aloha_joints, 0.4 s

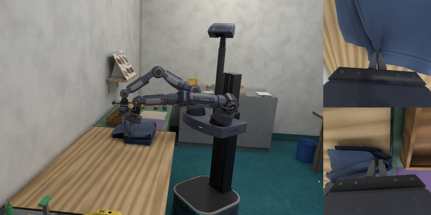R joints 12 55 -17 62 4 54 14, 604 -381 73, 10 12 -99, -61 -78 -16, 10. L joints -21 91 38 26 -58 68 -86, 651 -155 82, 19 -15 -97, -76 60 -24, 4. Torso joints 554. Base. Camera 1374 1363 716, -52 -81 -26, -84 53 4
[-0.369, 1.581, 0.664, 0.454, -1.014, 1.188, -1.500, 0.03, 0.217, 0.961, -0.290, 1.078, 0.074, 0.944, 0.242, 0.09, 0.554, 0.000, 0.000, 0.000]

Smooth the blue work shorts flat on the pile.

[-0.369, 1.581, 0.664, 0.454, -1.014, 1.188, -1.500, 0.05, 0.268, 0.924, -0.259, 1.125, 0.101, 0.913, 0.182, 0.05, 0.554, 0.000, 0.000, 0.000]
